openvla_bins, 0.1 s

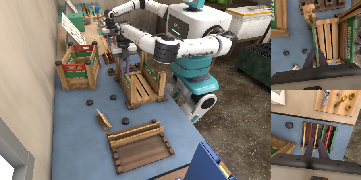R -182 -335 1317, 1 77 64, 94 -22 26, 20. L -61 -102 952, 0 77 64, 94 -22 26, 20. Base. Camera 667, -1 -77 -64

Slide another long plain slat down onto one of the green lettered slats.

128 128 128 128 128 128 41 126 121 113 128 122 122 39 128 128 128
